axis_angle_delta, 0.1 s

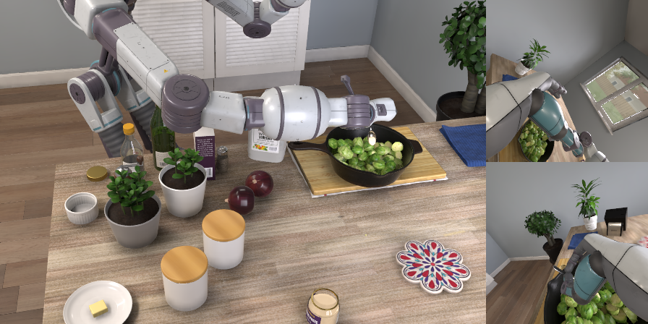R 822 148 194, -45 58 -68, 75 66 6, 0, tips 24 45 133, 28 65 136, 9 55 88. L 652 306 509, 40 -90 -16, -91 -42 6, 119, tips 21 13 152, 30 -130 154, 6 -130 154. Camera 1230 -1249 1067, -42 68 -61, 84 54 2

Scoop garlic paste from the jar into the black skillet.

right position: 0.8 -0.7 0.6; rotation: 0.66 0.75 0.00 10.1; thumb: 0.1 0.3 -0.1; index: 0.1 -0.3 -0.1; middle: 0.0 0.0 0.0
left position: 0.0 0.0 0.0
